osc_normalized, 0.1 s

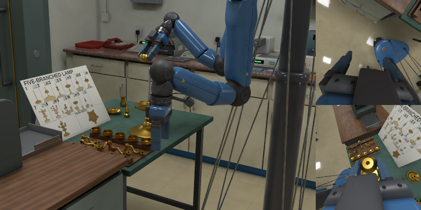R 497 -133 353, 37 65 -67, 87 -49 1, 49. L 277 419 186, 0 0 -100, 0 -100 0, 94. Base. Camera -34 1625 673, 25 -93 -28, -96 -26 2

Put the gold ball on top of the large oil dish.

[-0.037, -0.007, -0.011, 0.000, 0.000, 0.000, 0.18, 0.000, 0.000, 0.000, 0.000, 0.000, 0.000, -1.00, 0.000, 0.000, 0.000]
